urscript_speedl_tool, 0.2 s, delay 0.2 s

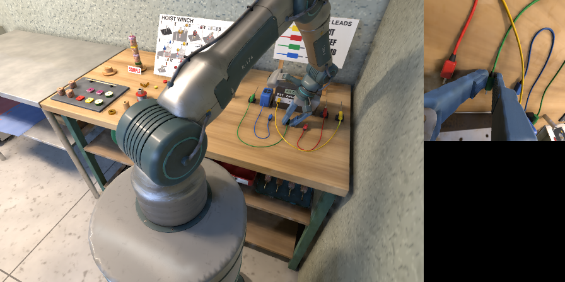R 289 631 787, -28 96 10, -91 -29 31, 14. Base. Camera 643, -1 68 73, 100 2 0

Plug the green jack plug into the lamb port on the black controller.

speedl(in_tool([0.000, 0.006, -0.032, -0.01, 0.00, 0.05]), a=5)
rq_move(255)
set_base([0.000, 0.000, 0.00])
